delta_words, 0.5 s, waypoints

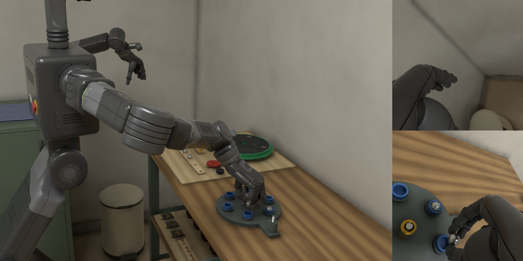R 167 603 1036, 0 100 0, 94 0 -35, 15, tips 15 31 124, 23 60 126, 7 61 124, -10 41 60, -21 40 54. L -264 443 1842, 0 100 0, -49 0 -87, 96, tips 15 12 123, 21 -106 124, 4 -106 125, -13 -107 122, -28 -104 102. Base. Camera 668, 1 35 94, 100 -3 0

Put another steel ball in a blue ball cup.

R down 20 open 1t500499500i500501500m500501500r500500500l501500500 L right 0 B500500500
